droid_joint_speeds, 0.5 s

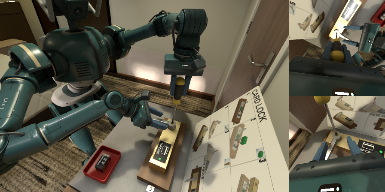R joints 76 41 -84 119 -138 47 48, 498 -8 118, 60 59 -55, 70 -72 -1, 58. L joints 113 6 -96 57 -68 99 -7, 533 22 250, 0 -1 -100, -86 -51 0, 29. Torso joints 265. Base. Camera 673 -367 524, -47 65 -59, 81 59 1

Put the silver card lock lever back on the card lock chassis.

[0.00, 0.00, 0.00, 0.00, 0.00, 0.00, 0.00, 0.47, -0.07, 0.02, 0.14, 0.04, -0.11, 0.07, -2.10, 1.00, 0.000, 0.000, 0.000, 0.000]
